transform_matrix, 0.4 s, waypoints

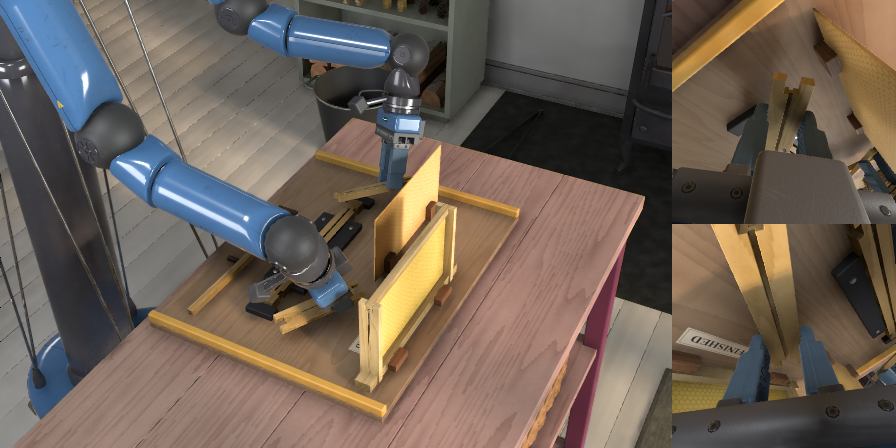R 546 -179 59, 5 52 -85, -76 57 31, 31. L 526 128 69, 1 -42 -91, 62 -71 34, 31. Base. Camera 972 -1152 1028, -31 72 -62, 93 37 -3
right matrix: -0.646 -0.762 0.051 0.546 -0.633 0.572 0.523 -0.179 -0.427 0.305 -0.851 0.059; gripper: 0.031
left matrix: 0.788 0.615 0.010 0.526 0.561 -0.711 -0.424 0.128 -0.254 0.340 -0.906 0.069; gripper: 0.031
base: 0.000 0.000 0.000

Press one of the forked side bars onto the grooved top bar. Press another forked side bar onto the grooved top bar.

right matrix: -0.916 -0.393 0.075 0.523 -0.279 0.762 0.585 -0.178 -0.287 0.515 -0.808 0.067; gripper: 0.000
left matrix: 0.979 0.200 0.044 0.514 0.192 -0.821 -0.537 0.116 -0.071 0.534 -0.842 0.087; gripper: 0.000
base: -0.001 -0.001 -0.001
